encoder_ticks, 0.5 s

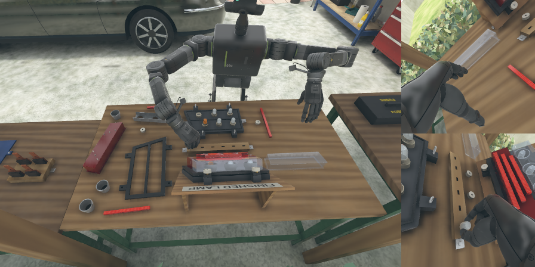R joints 97 38 -81 63 111 -69 -48, 640 -202 43, 1 0 -100, 37 93 0, 6, tips 15 31 124, 16 60 125, 6 44 70, -10 40 62, -21 39 56. L joints 114 75 -84 125 76 -80 50, 463 300 136, 0 0 -100, -100 1 0, 96, tips 15 12 123, 21 -106 124, 4 -106 125, -13 -107 122, -28 -104 102. Torso joints 176. Base. Camera 1169 -104 783, -63 -7 -77, -10 100 -1
3147,2483,1129,2765,3307,1267,1503,6,15,31,124,16,60,125,6,44,70,-10,40,62,-21,39,56,3351,2898,1089,3466,2915,1138,2622,96,15,12,123,21,-106,124,4,-106,125,-13,-107,122,-28,-104,102,176,0,0,2048

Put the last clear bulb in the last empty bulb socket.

3176,2586,1126,2964,3296,1276,1614,0,17,45,120,18,48,120,7,44,64,-9,41,57,-21,40,52,3351,2898,1089,3466,2915,1138,2622,96,15,12,123,21,-106,124,4,-106,125,-13,-107,122,-28,-104,102,176,0,0,2048
